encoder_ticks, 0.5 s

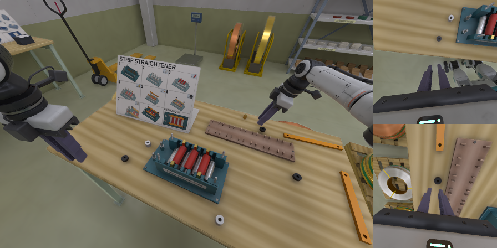R joints 84 24 -89 29 101 -78 -66, 660 -294 57, 8 21 -97, -93 36 0, 24. L joints 112 79 -100 128 100 -96 -135, 332 329 178, 0 0 -100, -7 -100 0, 18. Torso joints 349. Base. Camera 150 8 520, 70 7 -72, 10 -100 0
2998,2325,1036,2374,3193,1156,1293,24,3319,2950,913,3508,3191,951,516,18,349,0,0,2048

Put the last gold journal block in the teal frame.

2991,2340,998,2466,3224,1368,1680,24,3321,2949,914,3507,3194,949,517,18,347,0,0,2048
